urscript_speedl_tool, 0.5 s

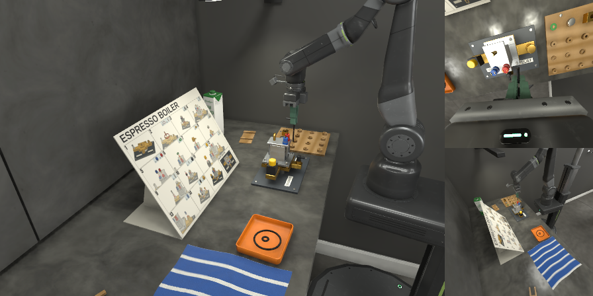R 254 459 1081, 3 100 -1, 52 -1 85, 4. Base. Camera 664, -2 46 89, 100 4 0

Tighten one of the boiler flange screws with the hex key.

speedl(in_tool([0.006, -0.012, 0.039, -0.01, 0.03, -0.24]), a=5)
rq_move(255)
set_base([0.000, 0.000, 0.000])
